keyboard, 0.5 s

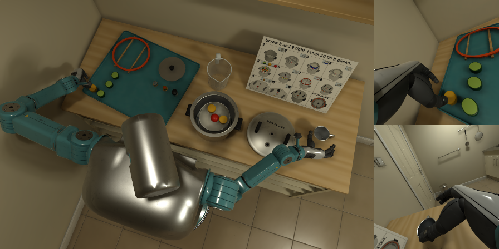R 529 1239 312, 55 45 71, 79 0 -61, 92, tips 15 -7 124, 21 101 125, 4 100 125. L -575 1303 651, 13 99 4, 31 0 -95, 26, tips 15 -18 125, 15 -75 126, 7 -44 74. Base. Camera 1395, -5 95 30, 100 5 0

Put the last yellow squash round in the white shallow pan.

L> f21 s1 z7 thumb 0 5 0 index 0 -4 0
